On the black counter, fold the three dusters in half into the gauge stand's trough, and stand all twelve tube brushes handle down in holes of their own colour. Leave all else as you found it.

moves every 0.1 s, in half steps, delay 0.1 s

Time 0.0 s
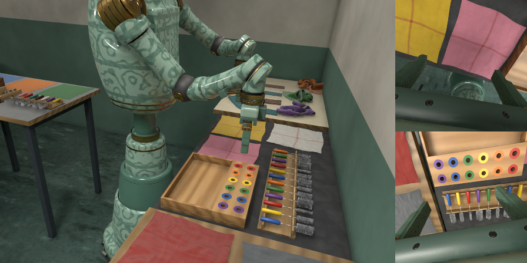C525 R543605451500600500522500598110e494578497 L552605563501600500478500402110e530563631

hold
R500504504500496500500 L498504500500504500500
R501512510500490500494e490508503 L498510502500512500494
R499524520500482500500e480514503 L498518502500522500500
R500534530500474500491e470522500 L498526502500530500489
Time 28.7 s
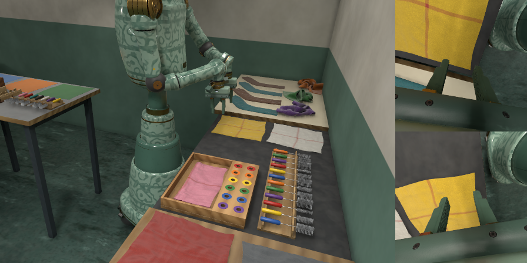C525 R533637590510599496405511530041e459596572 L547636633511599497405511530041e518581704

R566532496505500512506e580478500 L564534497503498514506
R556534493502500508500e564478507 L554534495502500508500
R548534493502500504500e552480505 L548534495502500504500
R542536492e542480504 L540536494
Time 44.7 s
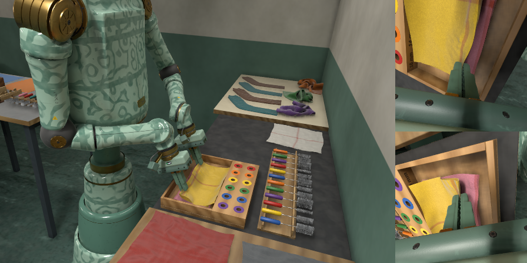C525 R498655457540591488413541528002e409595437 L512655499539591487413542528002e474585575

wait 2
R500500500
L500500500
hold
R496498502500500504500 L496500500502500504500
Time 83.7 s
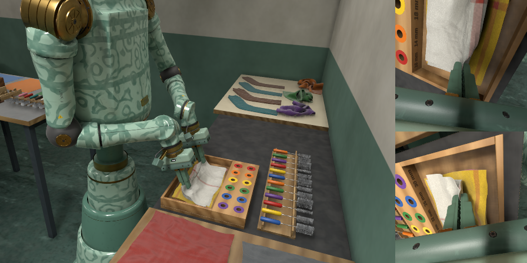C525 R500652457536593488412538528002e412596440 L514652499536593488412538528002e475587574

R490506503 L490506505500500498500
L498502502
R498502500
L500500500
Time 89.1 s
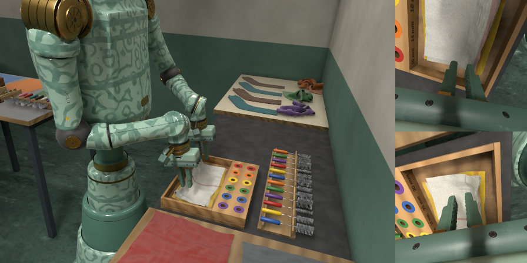C525 R500650455519598494407520530015e420596438 L515650501520598493407521530015e476588572

R486520505 L486520505
R484516505 L484518505
R488516505500500502500e496500492 L488516505502498502500
R490516503500500504500e503502486 L492514502502498504500
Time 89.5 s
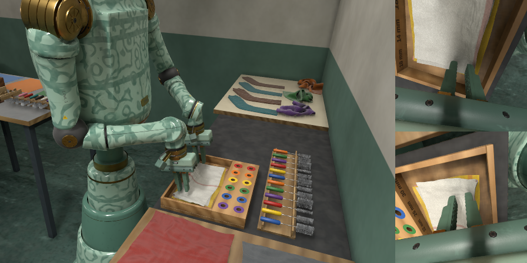C525 R497654456519598494407520530015e417596440 L512655502520598493407521530015e474588572

R496512500502500504500e505502490 L494510500502500504500
R498506500502500504500 L496508500500500504500
hold
hold
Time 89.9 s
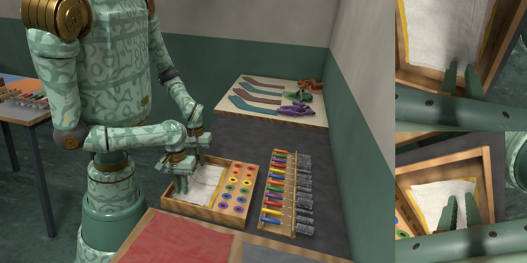C525 R496657456517598495406517530015e418596438 L511657502517598494406518530015e473589571

hold
R498496500 L500494500
R498488500 L498488500
R498476500 L498476502
R500466500 L500466502
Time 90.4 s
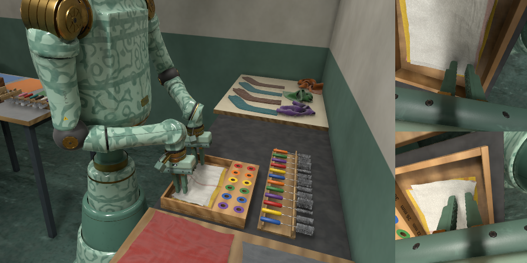C525 R496656456516598495406517530015e418596438 L511656502517598494406518530015e474589572

R502454498 L502454498
R504444498500500502500e515500481 L504444498502500502500
R508430498500500504500e529500474 L508430498502500504500
R510424497502500504500e539500472 L512422495502500504500
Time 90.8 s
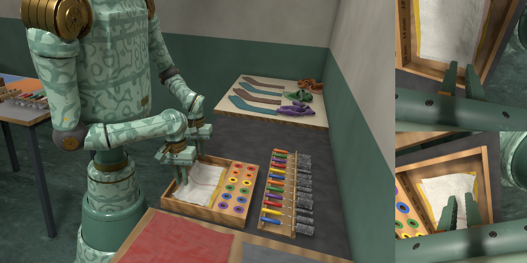C525 R497646456516599495406517530015e419596435 L512646503516599494406517530015e474588573

R510434497502500504500 L512432495502500504500e528492493
R508450498500500504500 L508450496
R506472498 L504474498
L502492500500500502500
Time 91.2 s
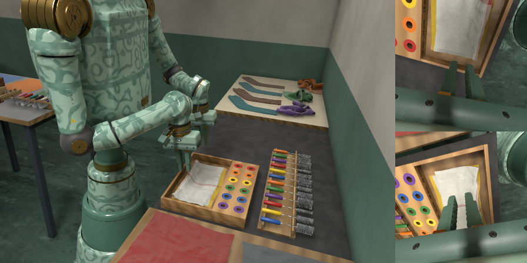C525 R498633455514599496406515530015e427596430 L514633502514599495406515530015e479586572

L500498500
hold
hold
B500500495
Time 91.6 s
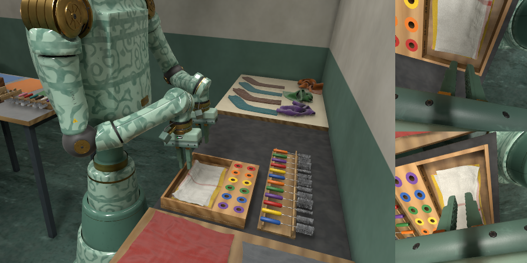C525 R499631455513599495406514530015e428596429 L514631502513599496406514530015e480586571

B501502487
B503503478
B504505469
B505506460
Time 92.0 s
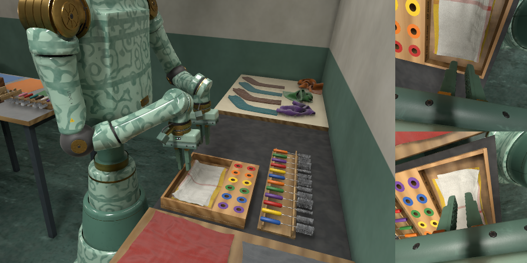C525 R498631453513599495407514534015e426596430 L515631498513599495407514534015e483586570

B506507451
B507508444
B507509438
B508510432
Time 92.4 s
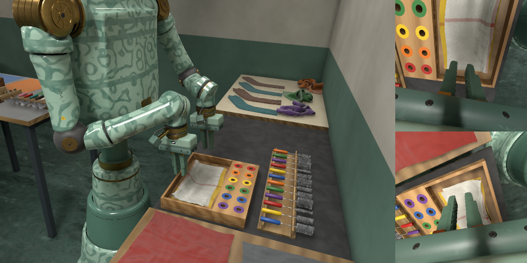C525 R495631445512599493413514548015e421596433 L518631487512599493413514548015e496586564

B509510427
B510511423
B510512420
B510512418
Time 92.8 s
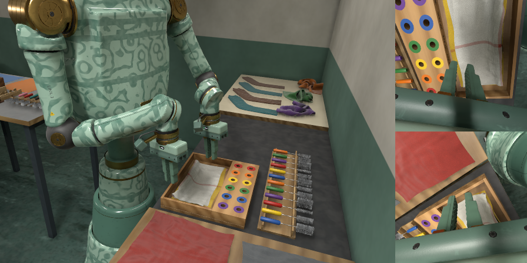C525 R487631434510599491426514566015e413596439 L520631471510599491426514566015e515586550

B510511417
B510511417
B510512419
B510512421
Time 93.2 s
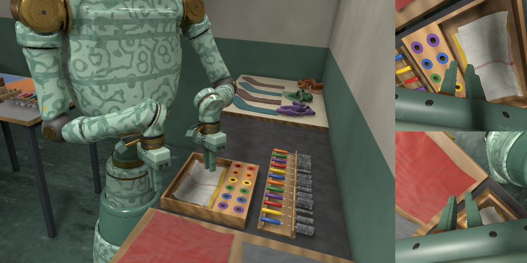C525 R477631425508599488445514582015e406596447 L517631452508599488444514582015e532586531

B509511425
B509510429
B508509435
B507508441
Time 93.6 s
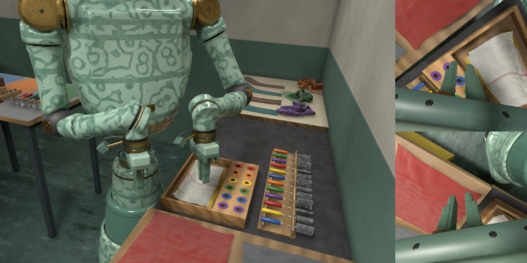C525 R467631420505599487462514591015e402596457 L513631439505599487462514591015e543586510

B506507449
B505507456
B504506465
B503504473
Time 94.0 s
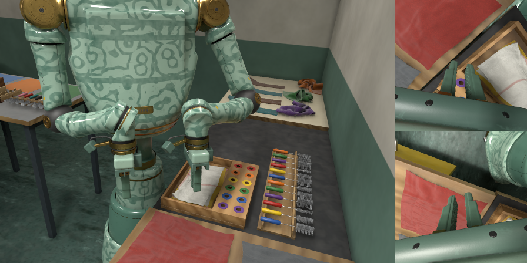C525 R458631416503599486478514596015e400596464 L506631427503599486478514596015e548586494

B502502483
B501501492
hold
hold
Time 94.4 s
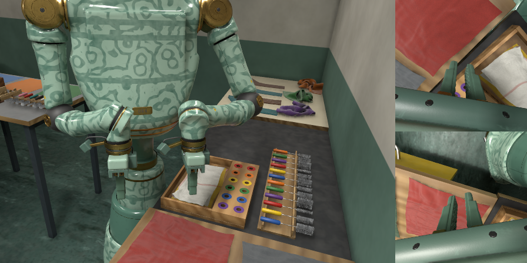C525 R456631416502599486482514597015e399596466 L504631425502599486482514597015e549586488

R496500500 L510498501500492502500
R490500501 L520496501502484504500
R486500503 L532494500504476508500
R482498503 L540494500507468510503
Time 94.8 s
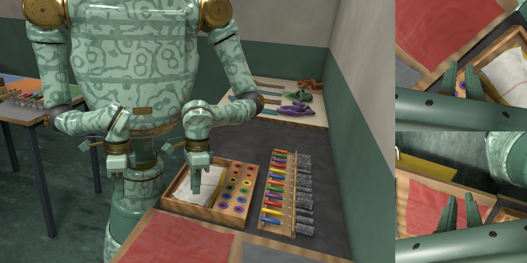C525 R455631416502599486482514597015e399596467 L506631425502599487476513596015e550586489

R480498503 L544494502507464510500
R480500503 L546494504507464510500
R482500503 L544494504507464510500
R482500503 L544494504508464508500
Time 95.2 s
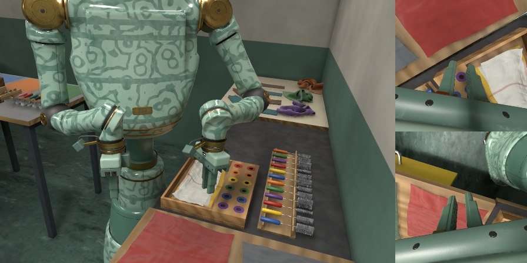C525 R451631416502599486482514597015e396596468 L515630425497600491452506588018e555584492

R480500501 L542494504508464508500
R480500501 L542494506508466508503
R480500503 L540494508508466508500
R480500503 L540494508508466508500e515490513
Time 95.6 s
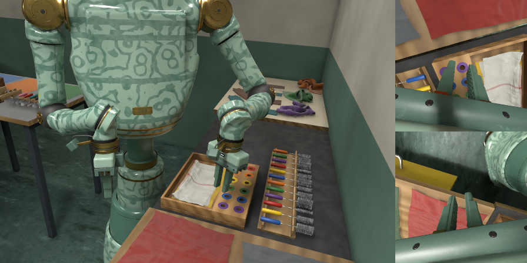C525 R447631417502599486482514597015e392596470 L524629426492600496431497572021e560581494

R480498503e480498501 L540494508508464508500
R480498503 L538494508510464507500
R480500503 L536494508510466505500
R480500501 L538494508510466505503
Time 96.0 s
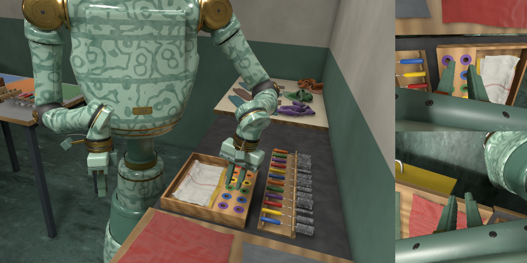C525 R442631417502599486482514597015e389596471 L534627428486599500413487548021e563579497

R480500503 L537496510510466505500
R480500503 L535496512510466507500
R480500503 L535496512510466505500
R480500503 L535496510510466505500
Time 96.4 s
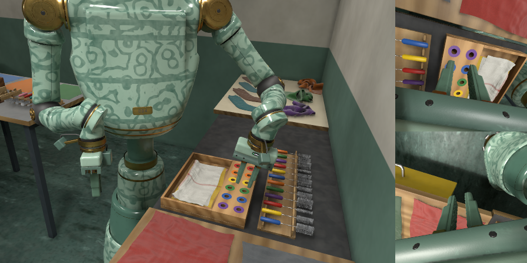C525 R438631418502599486482514597015e386596473 L541627430480598504405480524024e568575499

R480498503 L535496512510466505500e513490513
R480498501 L533496512510466505500
R480500503 L531496514510468505503
R480500503 L531496514512468505500
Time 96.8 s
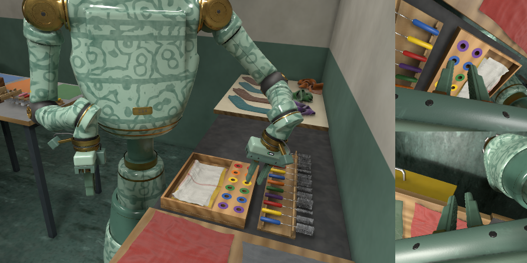C525 R434631418502599486482514597015e382595474 L548626432476597505403476501024e571573502

R480500503 L531496516512468505500
R480500503 L531496516514466505500
R480500503e482494505 L531496516514466505500
R480498501 L531496518514468505500
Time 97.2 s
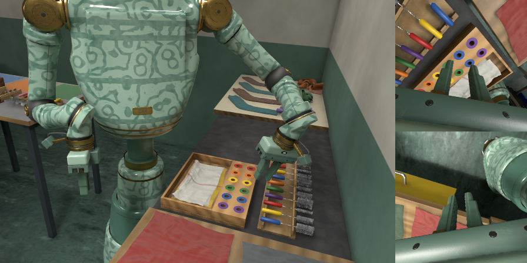C525 R429631419502599486482514597015e380595477 L555625436469595508408473471027e575569504

R480500501 L529496520516468505500
R480500503 L529496520518468505500
R478500503 L529496520518468505500e508488508
R480498503 L529496522518468503500
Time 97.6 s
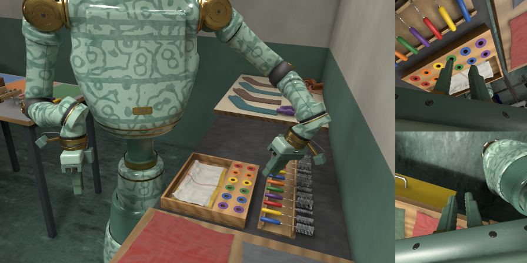C525 R426631419502599486482514597015e376593478 L561625440464592511418474450027e578564506

R480500503 L527498525518468505500
R480500503 L525496525518470505500
R480500503 L525496525518470505500
R480500503 L525496525520470505503
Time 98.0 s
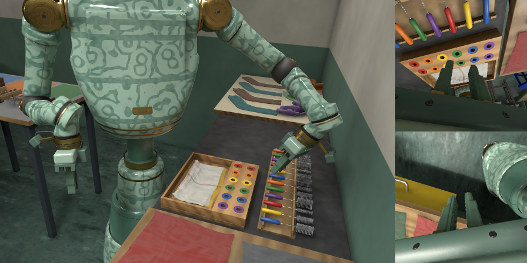C525 R421631420502599486482514597015e374592480 L568624446456589514435480427027e580561508

R478500501 L525498527520468505500
R478498501 L525496527520468505500
R480498503 L523496527522470505500
R480500503 L523498527522472505500
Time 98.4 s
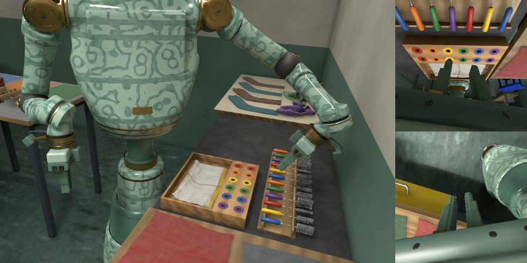C525 R416631420502599486482514597015e371591483 L573623451449584517455490411030e582557509

R484500501e486494505 L517498521516476503500
R490500501 L511498515510484503500
R494500502 L507498510506492502500
hold
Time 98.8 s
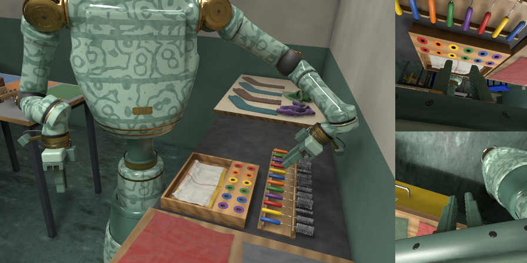C525 R414631420502599486482514597015e369590484 L576623455444581518469499405030e584555510

hold
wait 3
L498500498
hold
hold
